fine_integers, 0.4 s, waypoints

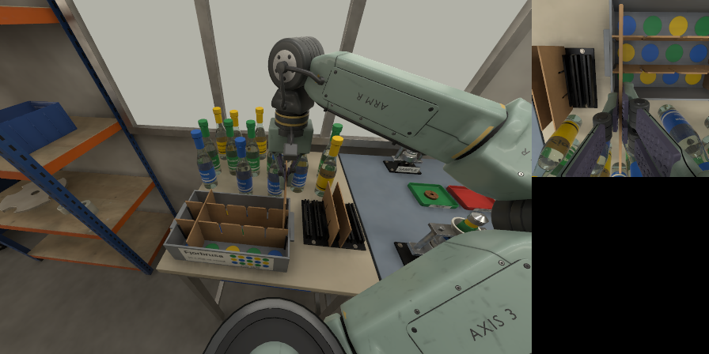R 566 -7 206, -2 -1 -100, 0 100 -1, 2. Base. Head 6 42. Camera 239 9 507, 74 8 -67, 11 -99 0
56568,-674,20612,0,-31179,137,199,0,0,0,1057,7348

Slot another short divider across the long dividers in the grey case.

52445,15626,20276,-100,-30844,31,1,-23,14,-1,1044,7337
